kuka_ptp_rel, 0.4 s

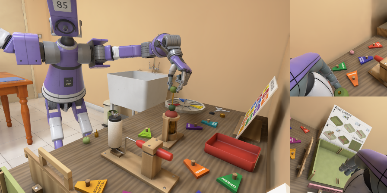R joints 27 122 29 106 109 -67 31, 486 -317 1144, 0 0 -100, 100 0 0, 96, tips 15 -12 123, 21 106 124, 4 106 125, -13 107 122. L joints 134 54 -94 74 92 -58 33, 674 293 996, 2 -30 -95, -99 -10 1, 13, tips 15 -27 124, 15 -67 125, 7 -43 68, -10 -41 61. Torso joints 335. Base. Camera 1154 -179 1144, -79 54 -27, 55 83 5

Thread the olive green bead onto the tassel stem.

L: PTP_REL {A1 -4.96, A2 0.98, A3 -0.21, A4 1.67, A5 -2.38, A6 4.87, A7 1.06}
L: GRIP(0.0)
